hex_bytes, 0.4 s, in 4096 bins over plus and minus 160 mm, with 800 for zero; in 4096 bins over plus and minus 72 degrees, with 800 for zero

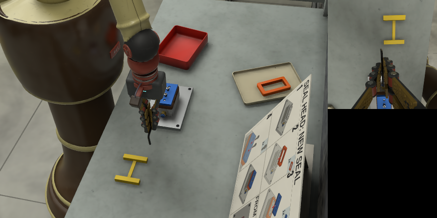R -112 985 901, -2 100 1, -97 -2 24, 4. Camera 1945, -6 72 69, 100 8 0

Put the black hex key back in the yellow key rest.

BC37FEA2081D800818FFF
